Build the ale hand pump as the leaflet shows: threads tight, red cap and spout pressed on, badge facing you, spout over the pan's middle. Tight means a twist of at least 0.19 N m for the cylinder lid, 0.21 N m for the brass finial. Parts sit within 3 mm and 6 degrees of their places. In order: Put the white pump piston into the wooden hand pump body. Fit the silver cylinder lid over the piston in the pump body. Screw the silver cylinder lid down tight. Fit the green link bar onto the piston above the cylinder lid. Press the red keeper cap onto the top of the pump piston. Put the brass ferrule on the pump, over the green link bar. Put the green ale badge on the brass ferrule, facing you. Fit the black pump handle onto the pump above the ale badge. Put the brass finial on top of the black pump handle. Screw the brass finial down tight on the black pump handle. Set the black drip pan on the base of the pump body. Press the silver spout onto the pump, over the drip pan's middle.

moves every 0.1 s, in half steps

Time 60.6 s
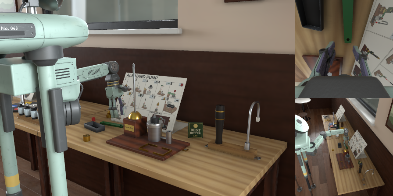C513 R458609640515598490554501584052e396556574

R500512526502492498500
R503506514
R502502504
hold
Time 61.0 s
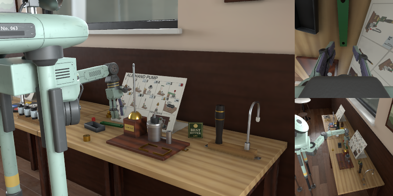C513 R458611644516598491551500586052e398557575

hold
hold
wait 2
R500504500
R500512500
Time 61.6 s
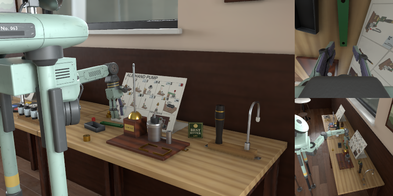C513 R458611644516598491551500586052e398557575

R500522498
R500530496
R500536496
R500538496
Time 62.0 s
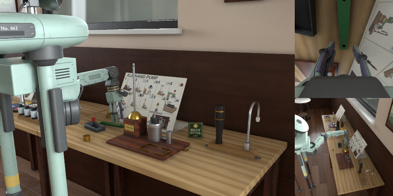C513 R458617643516598491551500586052e397560574

R498536496
R498528498
R500516500
R502510500
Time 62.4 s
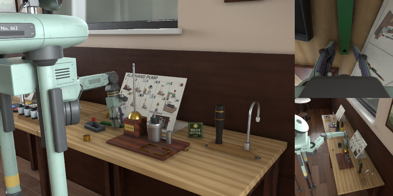C513 R458623643516598491551500586052e396563574

hold
hold
R500500500500500500468
hold
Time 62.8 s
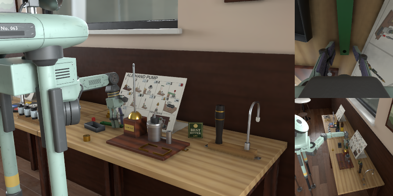C513 R458624643516598491551500586052e397563574

hold
hold
hold
R500500500
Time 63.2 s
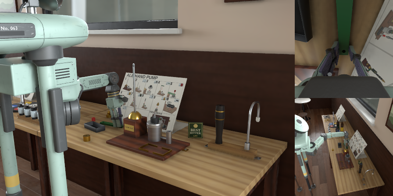C513 R458624643516598491551500586028e397563574

hold
hold
hold
R500500500500500500490
hold
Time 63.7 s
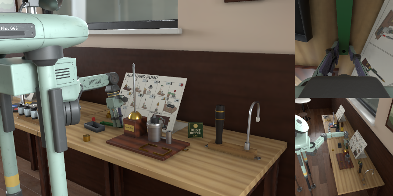C513 R458624643516598491551500586028e397563574

hold
hold
hold
R500494500
R500488500
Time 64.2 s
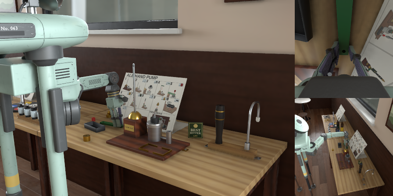C513 R458623643516598491551500586028e397563574

R498474496
R499460490
R498440480500502500500
R497424470
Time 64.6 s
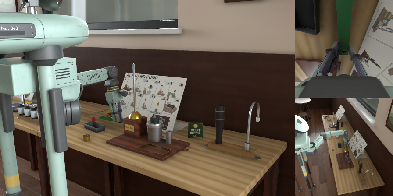C513 R458613640516598491552500586028e394559573

R498412458500504502500
R498406452
R499404448500504500500
R495400443498504500500
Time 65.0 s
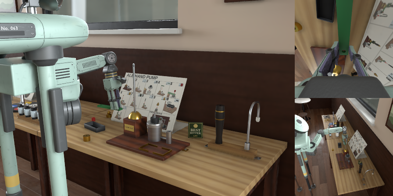C513 R458593629515598492554499584028e388549570

R497402444498504500500
R499400444498504500500
R497400444498504500500
R497402444498504500500
